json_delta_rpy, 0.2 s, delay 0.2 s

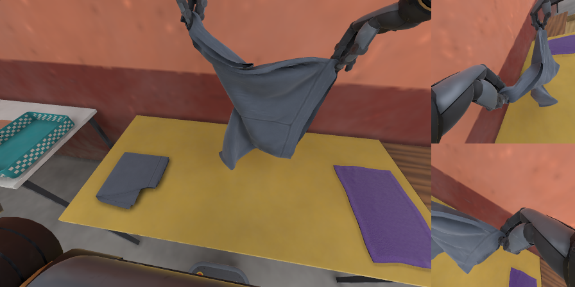R 589 -237 790, 0 16 -99, 100 0 0, 0, tips 18 46 120, 25 59 124, 6 57 124, -13 53 121. L 585 139 873, 0 0 -100, -76 65 0, 0, tips 17 -43 122, 24 -58 125, 6 -56 124, -13 -51 121. Base. Head 9 49. Camera 128 11 963, 65 10 -75, 15 -99 0

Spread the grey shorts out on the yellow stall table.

{}
